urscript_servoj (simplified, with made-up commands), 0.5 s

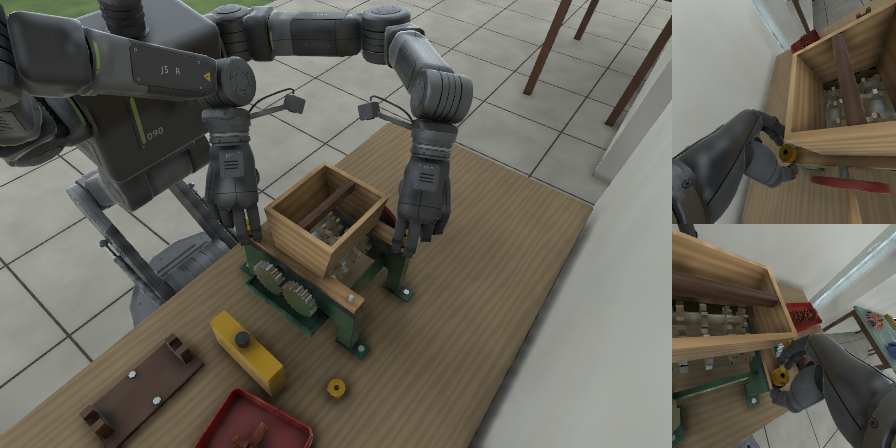R joints 146 13 -116 122 100 -87 140, 403 -72 934, 0 0 -100, 72 -70 0, 37, tips 14 21 124, 24 73 125, 6 72 125, -10 40 66, -22 40 59. L joints 108 30 -87 75 106 -63 -19, 613 71 935, 0 0 -100, -47 88 0, 37, tips 15 -21 125, 24 -72 125, 6 -72 125, -10 -41 66, -22 -39 59. Torso joints 175. Base. Camera 781 -344 1455, -39 53 -76, 78 62 3
right: servoj([2.5478, 0.2220, -2.0193, 2.1235, 1.7449, -1.5191, 2.4495])
right: rq_move(157)
right: set_thumb([0.014, 0.021, 0.124])
right: set_index([0.024, 0.073, 0.125])
right: set_middle([0.006, 0.072, 0.125])
right: set_ring([-0.010, 0.040, 0.066])
right: set_little([-0.022, 0.040, 0.059])
left: servoj([1.8784, 0.5212, -1.5169, 1.3061, 1.8464, -1.0973, -0.3238])
left: rq_move(158)
left: set_thumb([0.015, -0.021, 0.125])
left: set_index([0.024, -0.072, 0.125])
left: set_middle([0.006, -0.072, 0.125])
left: set_ring([-0.010, -0.041, 0.066])
left: set_little([-0.022, -0.039, 0.059])
set_torso([0.175])
set_base([0.000, 0.000, 0.0000])

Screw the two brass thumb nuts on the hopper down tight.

right: servoj([2.5481, 0.2517, -2.0115, 2.1601, 1.6957, -1.4933, 2.3869])
right: rq_move(187)
right: set_thumb([0.015, 0.029, 0.124])
right: set_index([0.023, 0.065, 0.125])
right: set_middle([0.006, 0.063, 0.125])
right: set_ring([-0.010, 0.040, 0.065])
right: set_little([-0.021, 0.039, 0.060])
left: servoj([1.8959, 0.5330, -1.5431, 1.3483, 1.7899, -1.0626, -0.1867])
left: rq_move(192)
left: set_thumb([0.015, -0.030, 0.125])
left: set_index([0.024, -0.064, 0.125])
left: set_middle([0.006, -0.063, 0.125])
left: set_ring([-0.010, -0.040, 0.065])
left: set_little([-0.021, -0.040, 0.059])
set_base([0.000, 0.000, -0.0004])
